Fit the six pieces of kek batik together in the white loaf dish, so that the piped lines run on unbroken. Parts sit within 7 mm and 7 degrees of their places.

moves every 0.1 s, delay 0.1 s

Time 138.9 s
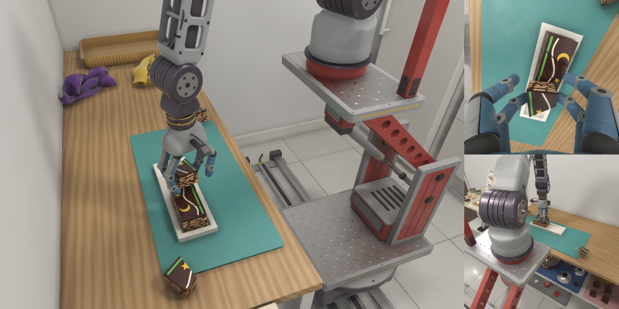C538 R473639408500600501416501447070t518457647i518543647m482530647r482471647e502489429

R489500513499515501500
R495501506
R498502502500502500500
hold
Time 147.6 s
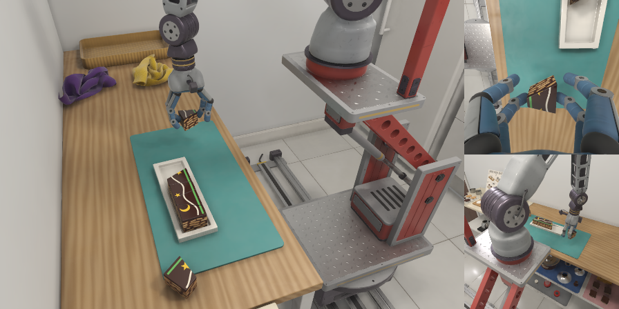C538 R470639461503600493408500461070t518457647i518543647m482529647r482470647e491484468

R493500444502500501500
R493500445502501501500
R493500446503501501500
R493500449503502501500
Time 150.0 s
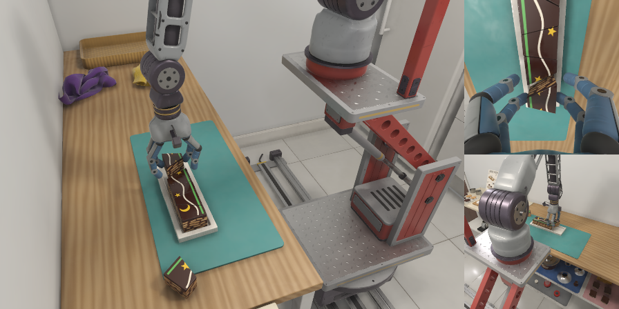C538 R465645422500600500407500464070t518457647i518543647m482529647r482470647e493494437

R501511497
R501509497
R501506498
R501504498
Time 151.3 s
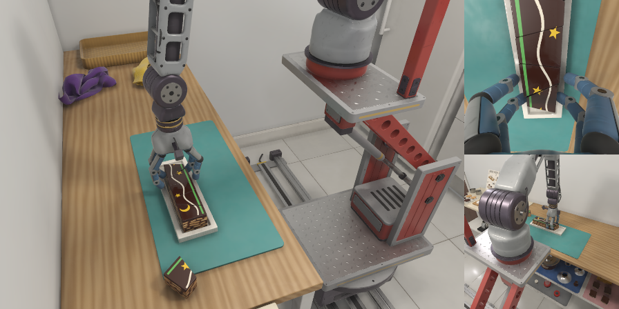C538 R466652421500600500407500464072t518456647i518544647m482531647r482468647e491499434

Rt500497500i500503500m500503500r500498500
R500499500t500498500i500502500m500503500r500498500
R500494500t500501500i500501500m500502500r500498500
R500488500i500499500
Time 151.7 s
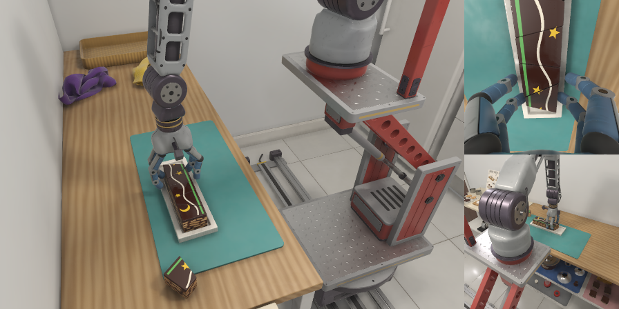C538 R466651421500600500407500464076t518454647i518546647m482534647r482465647e491498435

R500481500t500503500i500498500
R500478499i500497500r500501500
R501482494500494500500i500497500m500501500r500499500
R503490486501487500500m500504500r500496500
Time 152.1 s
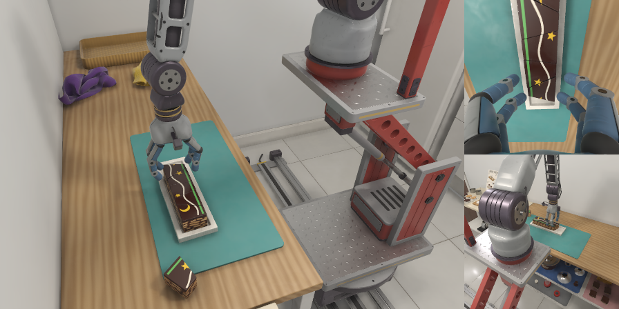C538 R466644420500600500407500463072t518457647i518544647m482534647r482465647e494493436

R505496475502477500500m500507500r500493500
R506498467502469500500m500508500r500493500
R507500461502463499500
R507500458502461499500
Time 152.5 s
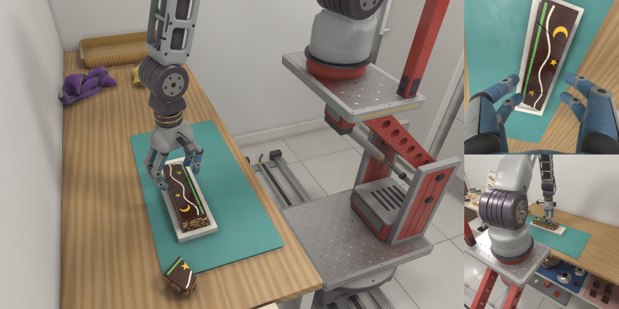C538 R468642409499600502427501432070t518457647i518543647m482541647r482458647e498492430

R508501457502460499500
R509501457502460499500
R508501456503460499500
R508501455503460499500
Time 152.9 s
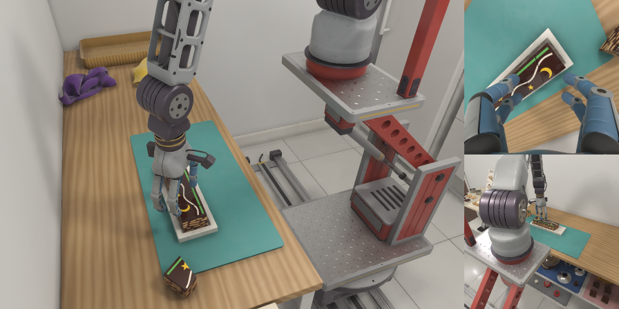C538 R471642391498600505477505403070t518457647i518543647m482543647r482457647e504495419

R508502455503460498500
R508501455503460497500
R509502455503460497500
R509503455503461497500
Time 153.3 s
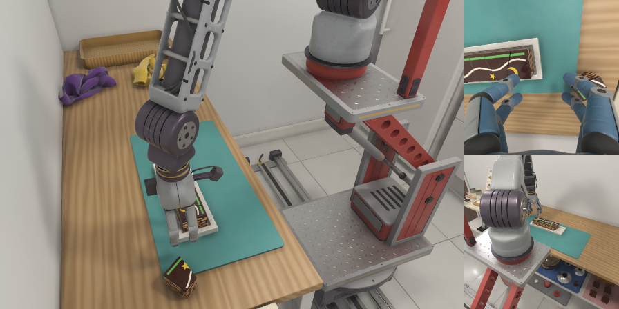C538 R475642372497600509536510407070t518457647i518543647m482543647r482457647e510501408

R508503458503464497500
R506503463502468497500
R505502473501476498500
R503502482501484499500
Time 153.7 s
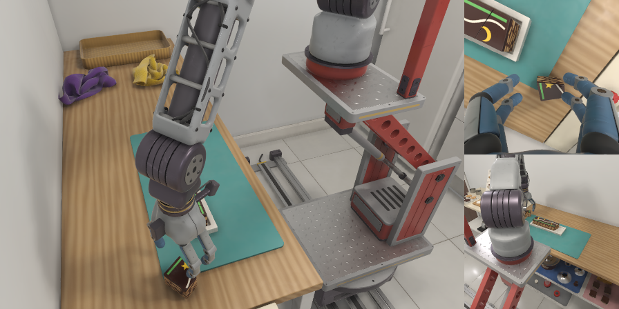C538 R478644355496599511577510437070t518457647i518543647m482543647r482457647e515509399

R501502492
R500503497500498500500
hold
hold
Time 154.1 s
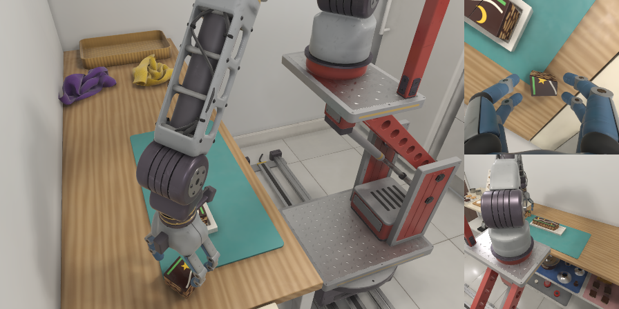C538 R479645352495599512583511445070t518457647i518543647m482543647r482457647e516512397

hold
R501507501
R502514501499499499500
R502519501
R501519502
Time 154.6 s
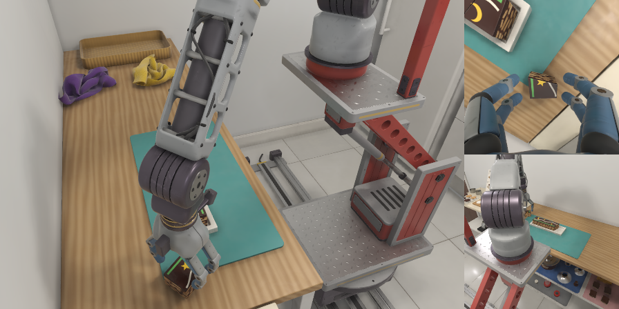C538 R479648352496599511583509445070t518457647i518543647m482543647r482457647e515515396

R500515502
R500510502
R500505501
hold
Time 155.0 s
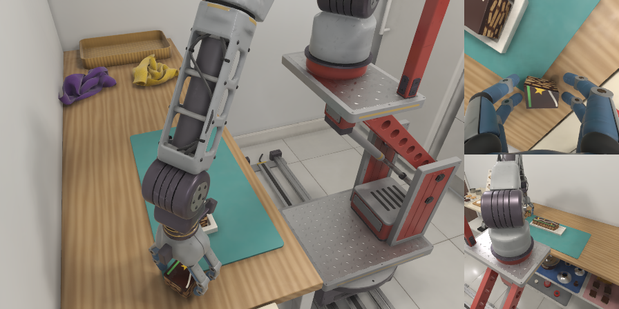C538 R479654353496599511583509445070t518457647i518543647m482543647r482457647e514518395

hold
Rm500491500r500508500
Rm500488500r500512500
hold
hold
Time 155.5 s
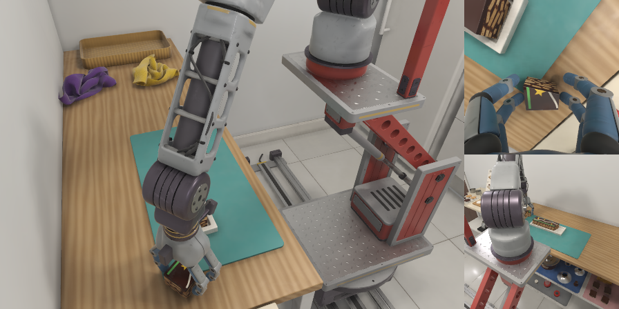C538 R479654353496599511583509445070t518457647i518543647m482536647r482463647e514518395

Rm500493499r500506499
Rm500491498r500509498
Rm500491498r500510498
Rm500490498r500512498
Rm500489498r500513498
Rm500488498
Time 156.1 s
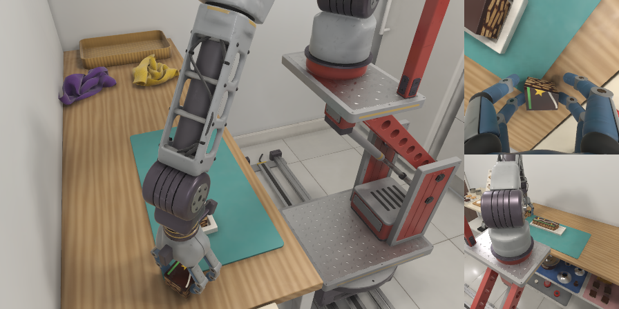C538 R479654353496599511583509445070t518457647i518543647m482533647r482469647e514518395

hold
hold
R500492500
R500483501500501500500
R498473508500506501500
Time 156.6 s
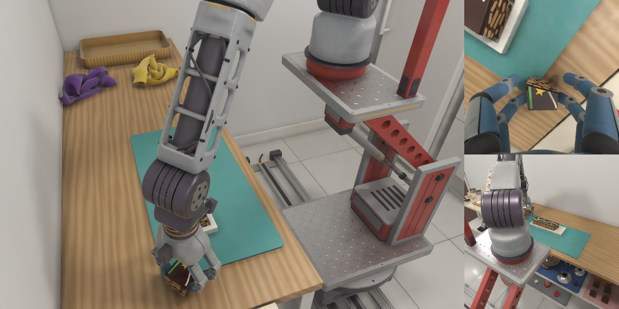C538 R479652353496599511583509445070t518457647i518543647m482531647r482470647e514517395

R496469518499513501500
R493471531498523502500
R490479542497531502500
R489487549497536503500
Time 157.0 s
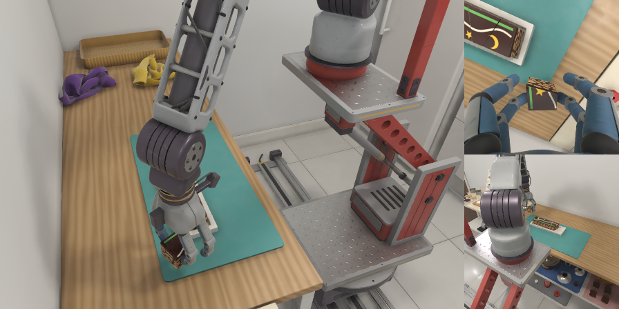C538 R477641362496599510567510426070t518457647i518543647m482531647r482470647e514505402

R489493552497539503500
R489497553497540502500
R488499553497540502500
R489500551498539502500
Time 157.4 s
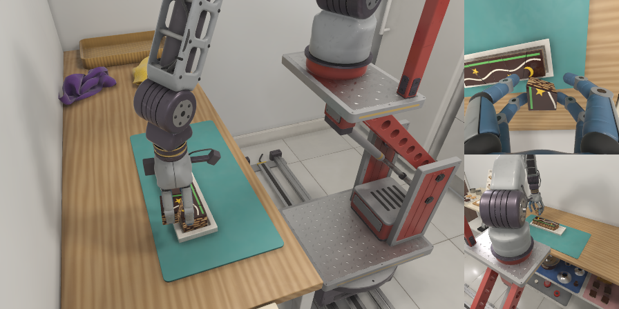C538 R472638384498600506515506401070t518457647i518543647m482530647r482471647e509495414

R489500550498539501500
R489500551498540501500
R489500550498540501500
R490501549498540501500
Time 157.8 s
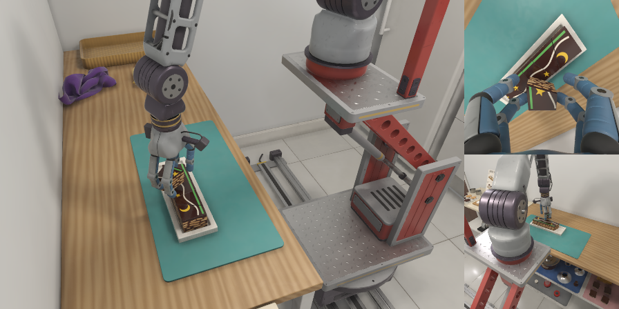C538 R467638408499600503452502412070t518457647i518543647m482530647r482471647e501490430

R489501548498539501500
R490501545498536500500
R492501539499532500500
R494500529500524500500
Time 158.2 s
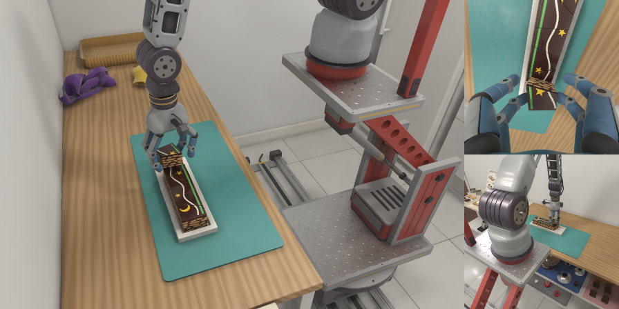C538 R463639425500600501417500445070t518457647i518543647m482530647r482471647e496488440

R496500519500516500500
R498501509
R499502502500502500500
R500502500
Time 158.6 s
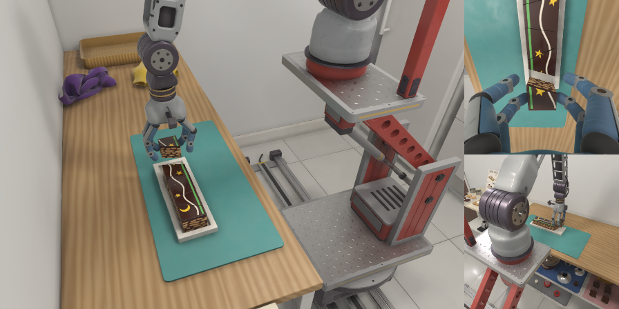C538 R462639432500600500407500463070t518457647i518543647m482530647r482471647e493488446

hold
hold
hold
R499504499
R499510498500501500500
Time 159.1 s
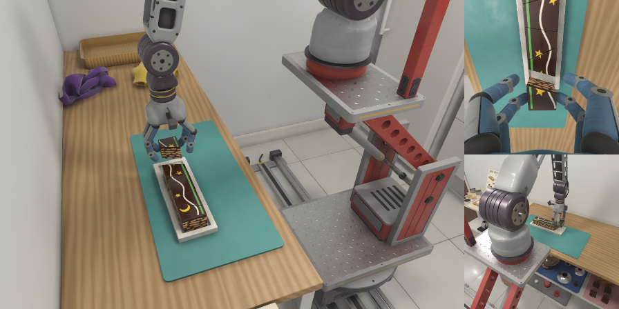C538 R462640432500600500407500463070t518457647i518543647m482530647r482471647e493489445

R500515497
R501516497
R502516497
R502515497
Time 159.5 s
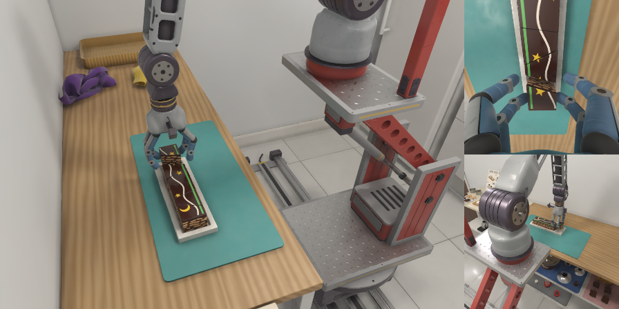C538 R462647431500600500407500464070t518457647i518543647m482530647r482471647e490494443

R501513497
R501511499
R500508500
R500505500
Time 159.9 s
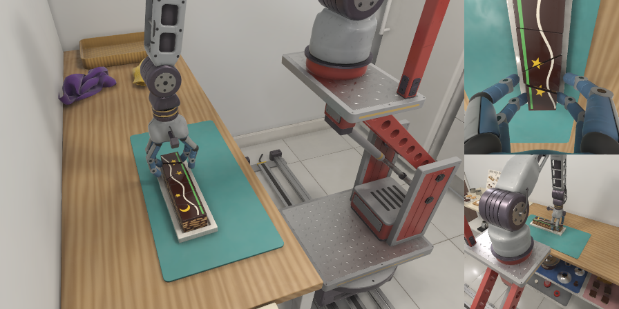C538 R462652430500600500407500464070t518457647i518543647m482530647r482471647e487498442

hold
hold
R500500500
hold
Rm500501500r500499500
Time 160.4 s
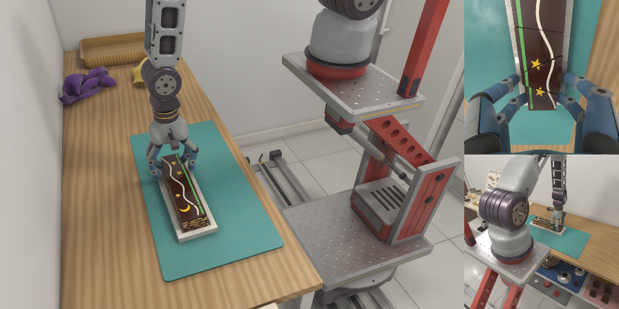C538 R462652430500600500407500464070t518457647i518543647m482531647r482470647e487499442

hold
R500501500
Rt500499500i500501500
Rt500498500i500502500
Rm500501500r500499500
Rt500497500i500504500m500503500r500498500
R500499500t500498500i500502500r500498500
R500493500t500499500i500501500
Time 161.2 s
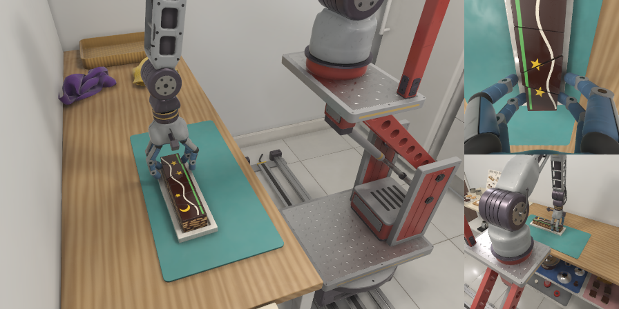C538 R462652430500600500407500464076t518454647i518546647m482534647r482467647e487499441

R500485500t500502500i500498500
R500474500
R500464500t500503500i500497500m500499500
R500458500m500501500r500499500
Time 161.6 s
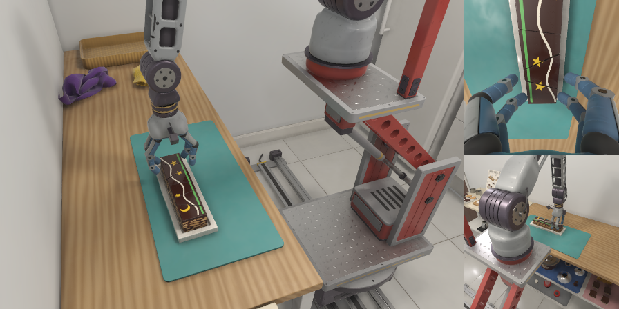C538 R462646430500600500407500464074t518455647i518545647m482535647r482466647e490494443

R500456500m500504500r500496500
R500458500m500508500r500492500
R500463500r500492500
R500474500
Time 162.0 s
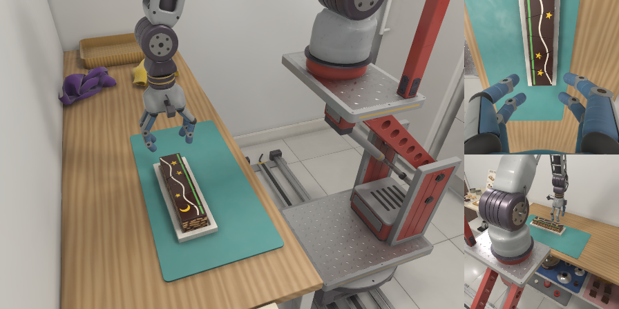C538 R462626430499600500407499464071t518457647i518543647m482540647r482461647e502478448

R500483500
R500492500
hold
hold
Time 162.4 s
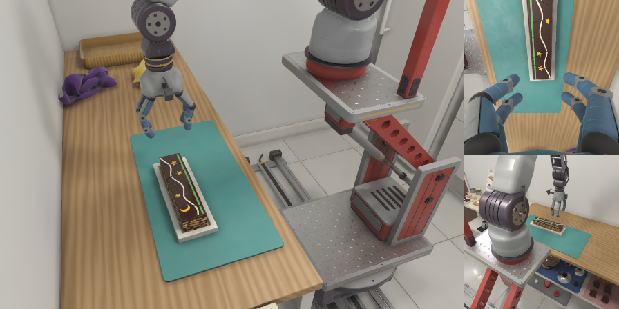C538 R462620430500600500407500464071t518457647i518543647m482542647r482458647e505475449

hold
hold
hold
hold
